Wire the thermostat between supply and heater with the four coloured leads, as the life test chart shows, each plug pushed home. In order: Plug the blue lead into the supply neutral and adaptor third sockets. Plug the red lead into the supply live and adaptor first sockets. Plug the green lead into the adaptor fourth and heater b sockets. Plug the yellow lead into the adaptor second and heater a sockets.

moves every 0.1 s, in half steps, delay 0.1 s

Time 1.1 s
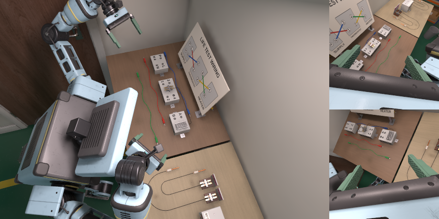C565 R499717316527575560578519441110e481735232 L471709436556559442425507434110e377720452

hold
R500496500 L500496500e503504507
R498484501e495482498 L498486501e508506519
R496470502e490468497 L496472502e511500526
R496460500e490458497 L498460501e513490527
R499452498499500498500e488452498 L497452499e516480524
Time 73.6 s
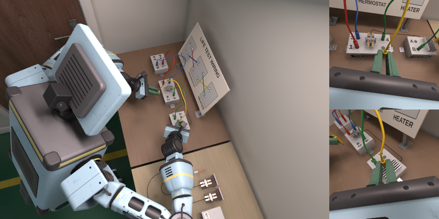C565 R532770366522557579596499474010e526722246 L506770402581558507508500400010e408735454

R514508557e523498557 L555504503
R510514539e515502543 L539510501
R504518520502500499500e508506525 L520516501
R501518508e504508509 L506518500
R501516502e502512504 L500516500501500502500
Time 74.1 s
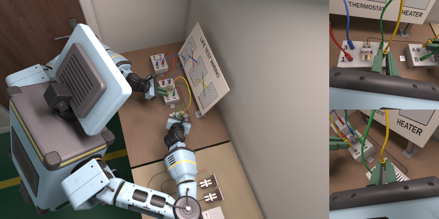C565 R534773375522556580597500474010e530723256 L516773403581558507508500400010e414736451

R502514499 L501514502
R502514499 L501516502e501504497
R500514500 L500516500e499502498
R500518500 L500514500
R502516499 L499512498
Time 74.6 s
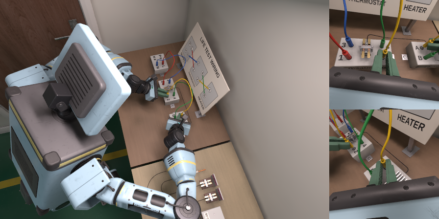C565 R534776375522556580597499474010e530725256 L516776403581558507509500400010e414738451

hold
hold
hold
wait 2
R502514499 L499514498
R502522499 L499522498
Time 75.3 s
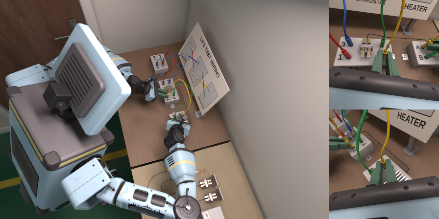C565 R534777375522555580597500474010e530726256 L516777403581558507509500400010e414739450

R502528499 L499528498
R502534499 L500532500
R502534499 L500534500
R504534498 L499532498
hold
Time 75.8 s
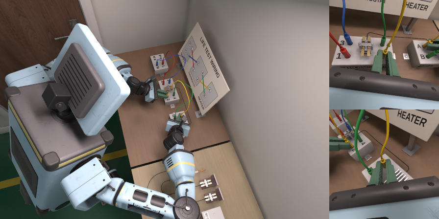C565 R534779375523553581597499474010e530728256 L516779403583556507509501400010e413741450

hold
R502516499 L499516498
R502500499 L499500498
R502496499 L499496498
hold
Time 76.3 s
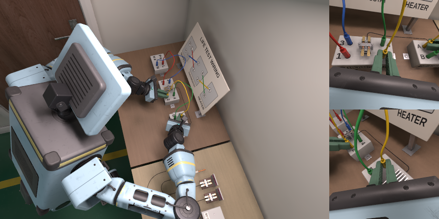C565 R534779375522555580597500474010e530728256 L516779403582557507509500400010e413741450

hold
R499500498500500500500
hold
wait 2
R499500498500500500510 L497496499499500498510
R499500498500500500507 L497496499499500498508
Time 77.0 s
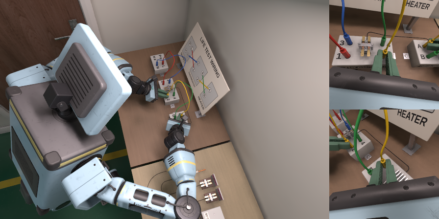C565 R534779375521556580597500474010e530727256 L516779403581558507509500400010e414740450

hold
hold
R500500500
R498488490 L487492499
R495474478500502500503 L469478498500500500505
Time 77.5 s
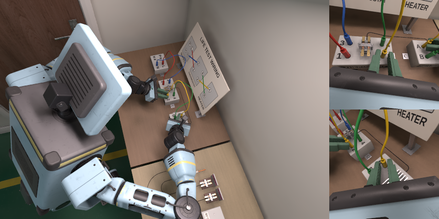C565 R534778375521556580597500474017e530727256 L515778403581558507509500400018e413740450

R491456467 L453458495
R488442460500500500507 L442442496501500502505
R485432458 L446430496e473454519
R488426464500500500503 L457426496e480448515
R493438473 L471436497500500500500e485458510
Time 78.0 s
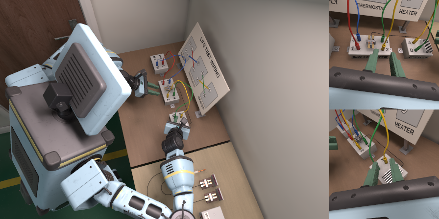C565 R531763365522556580596500473030e526722245 L502763402581558507509500400028e406733455

R494456481 L480454498e490470506
R496476491e491486489 L490476497
R498490496 L497492499500500500503
hold
hold
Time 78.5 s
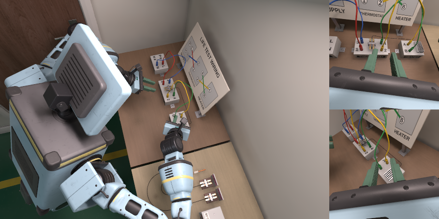C565 R530754361522556580596500473030e523717240 L498755402581558507509500400031e404726457

hold
L500500500
hold
hold
hold
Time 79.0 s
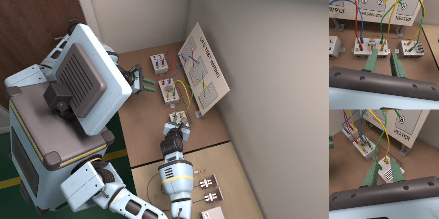C565 R530755361522556580596500473030e522717240 L498755402581558507509500400031e404726457

hold
hold
hold
hold
hold
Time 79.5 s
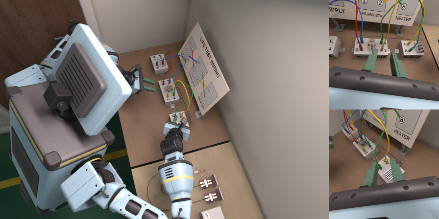C565 R530755361522556580596500473030e522717240 L498755402581558507509500400031e404726457

done
